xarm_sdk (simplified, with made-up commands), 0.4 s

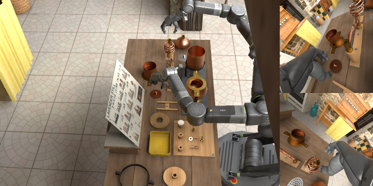R 657 -402 232, 4 1 -100, 98 18 4, 48, tips 15 15 124, 23 78 125, 6 78 125, -10 40 66, -21 39 59. L 646 -25 111, 2 -2 -100, -82 57 -3, 39, tips 15 -20 124, 24 -74 125, 6 -74 125, -10 -40 66, -21 -39 60. Base. Camera 315 1339 1636, 21 -63 -75, -96 -26 -5
right.set_servo_cartesian([657.3, -401.7, 232.0, 177.7, 0.0, 100.4])
right.set_gripper_position(426)
right.move_thumb(15.3, 15.2, 123.9)
right.move_index(23.4, 78.4, 125.3)
right.move_middle(6.2, 78.3, 125.0)
right.move_ring(-9.7, 39.9, 65.8)
right.move_little(-21.2, 38.7, 59.2)
left.set_servo_cartesian([645.9, -24.5, 110.7, -178.6, -0.2, -124.9])
left.set_gripper_position(344)
left.move_thumb(14.9, -20.0, 124.5)
left.move_index(23.6, -74.0, 125.0)
left.move_middle(6.3, -73.8, 124.9)
left.move_ring(-9.8, -39.9, 66.3)
left.move_little(-21.4, -39.4, 59.8)
base.move(0.0, 0.0, 0.0)

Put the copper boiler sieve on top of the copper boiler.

right.set_servo_cartesian([657.3, -401.7, 231.6, 177.8, 0.0, 100.5])
right.set_gripper_position(427)
right.move_thumb(15.4, 16.1, 123.9)
right.move_index(23.3, 77.8, 125.2)
right.move_middle(6.1, 78.0, 125.0)
right.move_ring(-9.7, 40.3, 66.0)
right.move_little(-20.5, 38.9, 58.9)
left.set_servo_cartesian([670.3, -36.0, 60.6, -178.2, -0.1, -124.9])
left.set_gripper_position(342)
left.move_thumb(14.8, -19.9, 124.5)
left.move_index(23.6, -73.7, 124.8)
left.move_middle(5.6, -74.0, 125.5)
left.move_ring(-10.7, -40.0, 65.8)
left.move_little(-21.6, -39.4, 60.1)
